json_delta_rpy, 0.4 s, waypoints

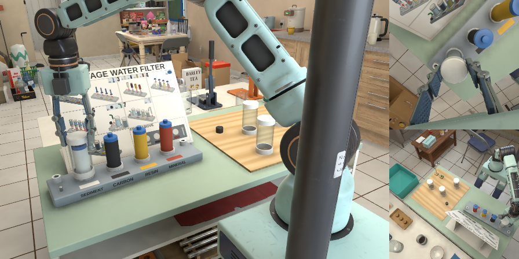R 501 338 151, 0 0 -100, -43 -90 -1, 55. Base. Camera -299 415 483, 81 -43 -39, -47 -88 -2

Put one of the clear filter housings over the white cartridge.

{"arm": {"position": {"x": 0.0, "y": 0.0, "z": -0.7}, "rotation": {"roll": 0.1, "pitch": 0.5, "yaw": -17.5}, "grip": 0.33}}
